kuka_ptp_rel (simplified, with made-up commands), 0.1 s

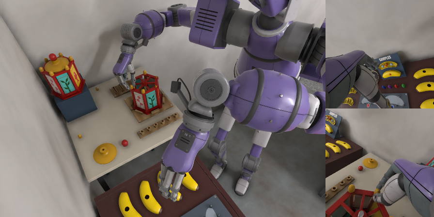R joints -33 50 67 124 84 -62 11, 317 -445 952, 6 27 -96, 98 -18 1, 4, tips 15 32 125, 16 58 126, 7 44 67, -10 42 60. L joints 127 17 -82 83 -115 87 -115, 605 -7 1115, 0 0 -100, -100 0 0, 96, tips 15 12 123, 21 -106 124, 4 -106 125, -13 -107 122. Torso joints 423. Base. Camera 812 148 1632, -50 -43 -75, -58 81 -8

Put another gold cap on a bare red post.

R: GRIP(4.1)
R: SET_thumb({thumb_x 0.0, thumb_y -2.0, thumb_z 0.0})
R: SET_index({index_x 0.0, index_y 2.0, index_z 0.0})
